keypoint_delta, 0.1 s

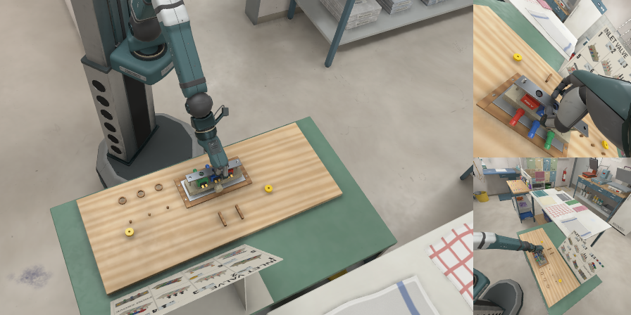R 39 1179 701, 1 100 0, 44 0 -90, 12, tips 18 28 107, 18 64 108, 6 45 63. Base. Camera 1264, 7 84 54, 100 -8 0

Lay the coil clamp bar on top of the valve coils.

R500503500505499490495499510t500507496i501490496m500500500
